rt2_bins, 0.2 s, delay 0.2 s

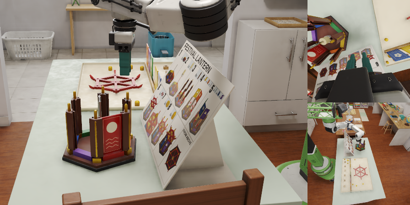R 678 -6 193, 0 0 -100, -21 -98 0, 22. Base. Camera 768 1096 557, -15 -91 -39, -99 15 2

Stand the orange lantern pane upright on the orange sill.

0 119 90 125 128 129 106 195 128 128 128
